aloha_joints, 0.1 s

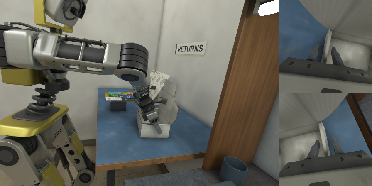R joints 91 2 -120 85 -122 58 -83, 503 41 831, 50 5 -86, 9 -100 0, 40. L joints 93 55 -123 111 45 -51 83, 484 264 836, 50 4 -87, 8 -100 0, 40. Torso joints 410. Base. Camera 359 -588 1174, 5 97 -25, 99 -2 10
[1.620, 0.965, -2.154, 1.944, 0.782, -0.899, 1.447, 0.37, 1.581, 0.027, -2.102, 1.491, -2.131, 1.014, -1.454, 0.37, 0.410, 0.000, 0.000, 0.000]

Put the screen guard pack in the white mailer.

[1.739, 1.066, -2.138, 2.012, 0.939, -0.961, 1.298, 0.37, 1.663, 0.066, -2.051, 1.556, -2.047, 1.061, -1.485, 0.37, 0.410, 0.000, 0.000, 0.000]
